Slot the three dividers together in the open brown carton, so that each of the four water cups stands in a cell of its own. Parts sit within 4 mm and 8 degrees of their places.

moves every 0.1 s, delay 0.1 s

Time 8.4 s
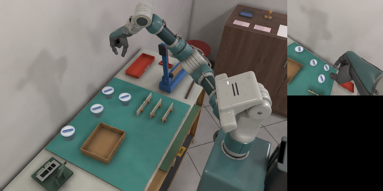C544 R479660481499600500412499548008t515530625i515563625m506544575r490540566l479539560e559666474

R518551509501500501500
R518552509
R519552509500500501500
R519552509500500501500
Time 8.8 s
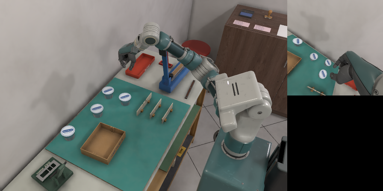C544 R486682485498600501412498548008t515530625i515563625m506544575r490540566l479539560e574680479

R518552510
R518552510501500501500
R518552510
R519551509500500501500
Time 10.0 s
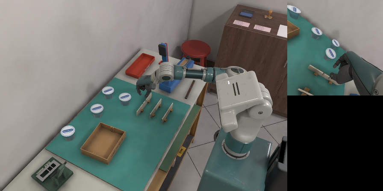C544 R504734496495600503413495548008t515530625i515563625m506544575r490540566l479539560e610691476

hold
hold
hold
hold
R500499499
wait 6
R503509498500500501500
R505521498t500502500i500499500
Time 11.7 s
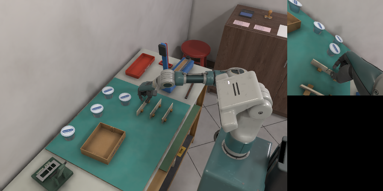C544 R506746496495600503413494548003t515534624i516560625m506543574r490540566l479539559e612692475

R500510498
hold
hold
Rt500504500i500497500
Rt500506500i500495500
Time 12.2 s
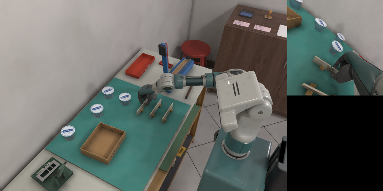C544 R506750496495600503413494548005t515533625i516560625m506544575r490540566l479539559e612693475

Rt500506500i501495500
Rt500506500i501495500
Rt500506500i501495500
Rt500502499i500497499
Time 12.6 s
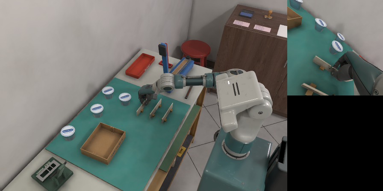C544 R506750496495600503413494548000t515539625i516555626m506544575r490540566l479539559e612693475

Rt501506497i501494497m500500498r500500498l500500499
Rm500500497r501500497l500500497
Rt501508498i501493498m500500497
R501497499t500507498m500500497r500500497l501500497
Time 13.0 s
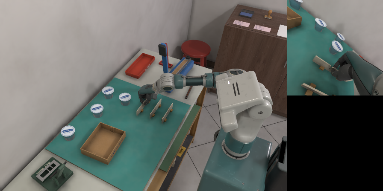C544 R506750496495600503413494548000t515540624i517554625m506544573r490540565l479539558e612693475

R501487499m500500497r500500497
R499474498
R494463491m500500497r500501498l500501498
R488459482
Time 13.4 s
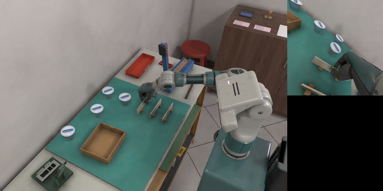C544 R506745496494600503413494548000t515540624i516554626m506544569r490540561l479539555e613692475

R479471469500500501500
R471487459t501507498m500500499r499501499e471513504
R466497453e463519503
R466498453501500501500
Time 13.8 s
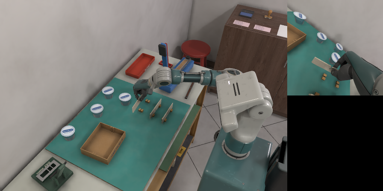C544 R498734484493600503413493548000t515540624i516554626m506544567r490541560l479540554e605694477

R467500452
R467499452
R466499453500499501500
R466499453
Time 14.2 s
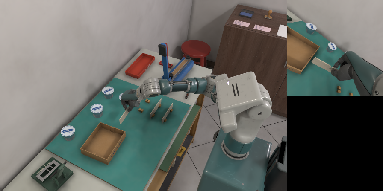C544 R483733465493600503413492548000t515540624i516554626m506544567r490541559l479540554e586704476

R467500453501500501500
R467500453
R468499454501500501500e453507481
R470499457
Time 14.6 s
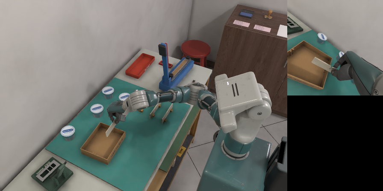C544 R469733446491600504413490548000t515540624i516554626m506544567r490541559l479540554e565711469

R476501465
R482503474500500501500
R489507484
R495510491
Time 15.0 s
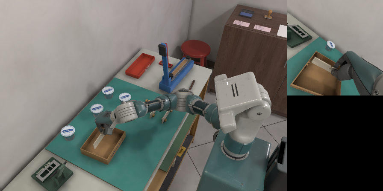C544 R458734431491599505413489548000t515540624i516554626m506544567r490541559l479540554e550713462

R499507496
R500502498
hold
hold
hold
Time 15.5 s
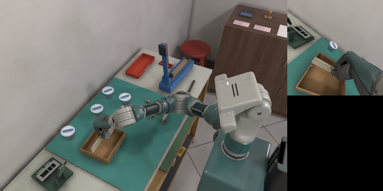C544 R456737429490599504413489548000t515540624i516554626m506544567r490541559l479540554e549714460

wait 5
R502501500
R504503501501500500500
R504505502
R504505501501501500500
R502504500
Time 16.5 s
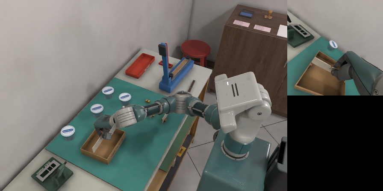C544 R457738430490599505413489548000t515540624i516554626m506544567r490541559l479540554e550715461

R500503499
R499503499
R499503499
R500503499
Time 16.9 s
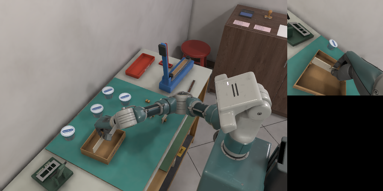C544 R457740430490599506413489549000t515540624i516554626m506544567r490541559l479540554e551715461

R500504499
R500505499
R500505499
hold
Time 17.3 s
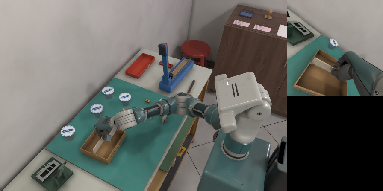C544 R457742431490599506413489549000t515540624i516554626m506544567r490541559l479540554e551716460

hold
hold
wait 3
R501509499
R500518499t502505499i501495499
